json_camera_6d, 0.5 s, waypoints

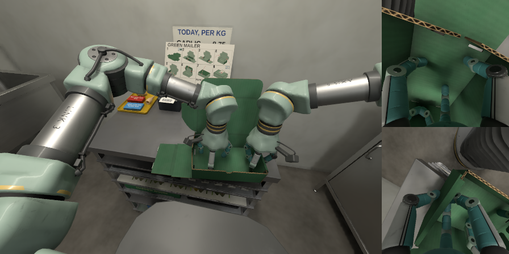R 223 125 496, 3 80 61, -100 -2 7, 8, tips 0 -20 147, 4 7 143, -5 7 143. L 77 114 529, 1 75 66, -74 -44 51, 80, tips 0 48 147, 40 -25 147, -42 -25 147. Base. Head 11 41. Camera 1304, 0 -75 -66
{"right": {"position": [0.223, 0.125, 0.496], "rotation": [-0.069, 0.606, -0.793, -0.997, -0.021, 0.071], "gripper": 0.008, "thumb": [0.000, -0.020, 0.147], "index": [0.004, 0.007, 0.143], "middle": [-0.005, 0.007, 0.143]}, "left": {"position": [0.077, 0.114, 0.529], "rotation": [-0.676, 0.490, -0.550, -0.736, -0.442, 0.512], "gripper": 0.080, "thumb": [0.000, 0.048, 0.147], "index": [0.040, -0.025, 0.147], "middle": [-0.042, -0.025, 0.147]}, "base": [0.000, 0.000, 0.000], "head": [0.200, 0.722]}

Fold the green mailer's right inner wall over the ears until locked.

{"right": {"position": [0.227, 0.121, 0.494], "rotation": [-0.073, 0.604, -0.793, -0.987, -0.157, -0.029], "gripper": 0.027, "thumb": [0.000, 0.011, 0.127], "index": [-0.025, -0.014, 0.113], "middle": [0.023, -0.013, 0.115]}, "left": {"position": [0.074, 0.122, 0.536], "rotation": [-0.680, 0.487, -0.548, -0.733, -0.449, 0.511], "gripper": 0.085, "thumb": [0.000, 0.049, 0.147], "index": [0.046, -0.018, 0.148], "middle": [-0.045, -0.025, 0.147]}, "base": [0.000, 0.000, 0.000], "head": [0.199, 0.722]}
